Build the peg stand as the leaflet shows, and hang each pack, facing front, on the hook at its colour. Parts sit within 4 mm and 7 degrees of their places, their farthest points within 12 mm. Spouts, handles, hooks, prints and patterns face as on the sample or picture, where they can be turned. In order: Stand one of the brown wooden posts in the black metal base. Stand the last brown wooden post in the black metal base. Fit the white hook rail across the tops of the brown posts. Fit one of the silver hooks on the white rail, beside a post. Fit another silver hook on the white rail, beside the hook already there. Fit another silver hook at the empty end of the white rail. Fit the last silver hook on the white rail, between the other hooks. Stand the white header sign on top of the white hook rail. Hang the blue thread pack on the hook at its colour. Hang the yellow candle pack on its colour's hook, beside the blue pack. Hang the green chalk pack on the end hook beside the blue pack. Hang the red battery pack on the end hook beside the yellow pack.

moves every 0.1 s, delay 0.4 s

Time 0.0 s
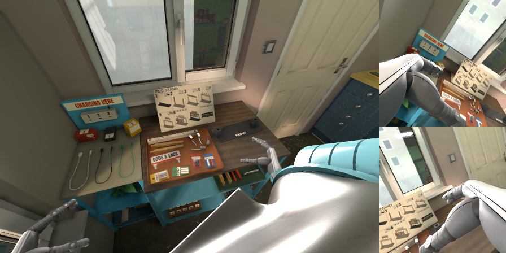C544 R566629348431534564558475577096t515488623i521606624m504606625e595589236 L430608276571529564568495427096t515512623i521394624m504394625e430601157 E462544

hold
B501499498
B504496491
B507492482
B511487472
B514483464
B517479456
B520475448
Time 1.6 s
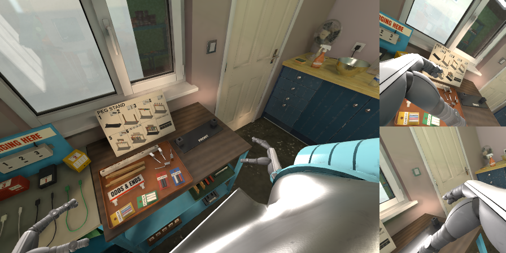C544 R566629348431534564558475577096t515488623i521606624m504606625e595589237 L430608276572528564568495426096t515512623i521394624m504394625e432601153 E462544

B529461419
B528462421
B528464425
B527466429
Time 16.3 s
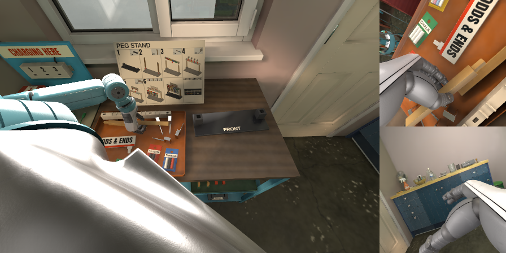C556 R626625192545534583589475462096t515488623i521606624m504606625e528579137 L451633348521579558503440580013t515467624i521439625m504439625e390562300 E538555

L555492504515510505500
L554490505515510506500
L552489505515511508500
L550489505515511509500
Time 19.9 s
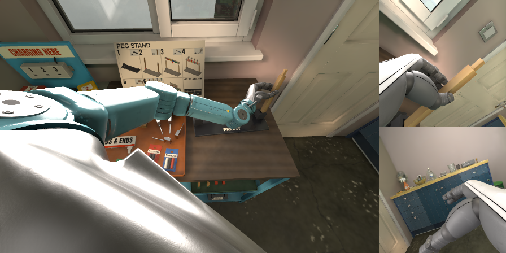C556 R626625192545534583589475462096t515488623i521606624m504606625e528580137 L587604367599502516516497401013t516467624i521439626m504439625e479578328 E538555

L500502502502502499500
L499505504504505498500
L499506503503504498500
L499505501
L500504499
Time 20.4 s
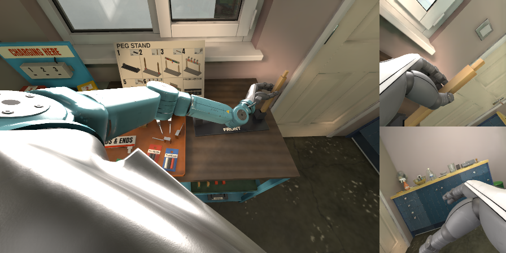C556 R626625192545534583589475462096t515488623i521606624m504606625e528580137 L588604367599502515515499401013t516467624i521439626m504439625e480578328 E538555

L500505499
L500506500
L500506500
L500504500
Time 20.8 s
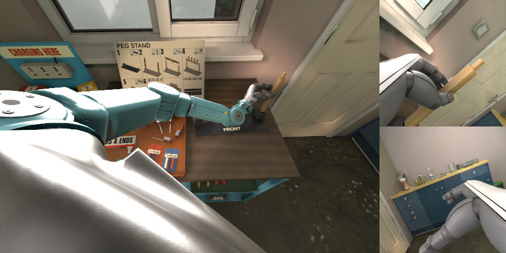C556 R626625192545534583589475462096t515488623i521606624m504606625e528580137 L587606368599500510510503401013t516467624i521439626m504439625e480579327 E538555

L500502500
hold
hold
L500503500t501477491i499516494m501509496
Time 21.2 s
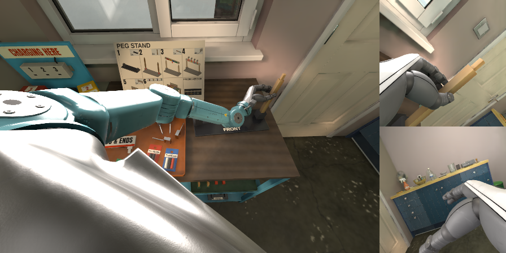C556 R626625192545534583589475462096t515488623i521606624m504606625e528580137 L588608368599499510510502401013t516467624i521439626m504439625e481579326 E538555

L500506500t502468485i499522490m501512494
L500507500t503468485
L500505500t503467485i499523490m500512494
L500503500m500512495
hold
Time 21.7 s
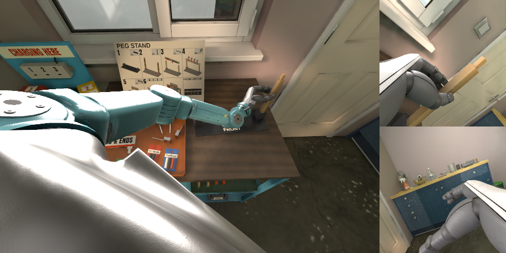C556 R626625192545534583589475462096t515488623i521606624m504606625e528580137 L587609368599500510510502401012t515466624i521439625m504439625e482580325 E538555

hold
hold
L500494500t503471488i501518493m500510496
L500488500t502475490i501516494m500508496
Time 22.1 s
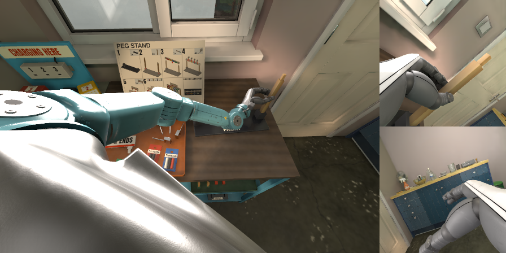C556 R626625192545534583589475462096t515488623i521606624m504606625e528580137 L587611368599500510510502401012t515467624i520440625m504440624e483581324 E538555

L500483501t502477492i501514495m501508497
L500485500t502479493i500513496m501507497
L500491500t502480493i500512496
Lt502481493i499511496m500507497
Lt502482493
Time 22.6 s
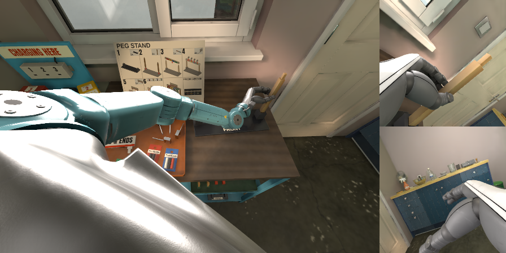C556 R626625192545534583589475462096t515488623i521606624m504606625e528580137 L587609368599500510510502401012t515467624i521440625m504440625e482580325 E538555

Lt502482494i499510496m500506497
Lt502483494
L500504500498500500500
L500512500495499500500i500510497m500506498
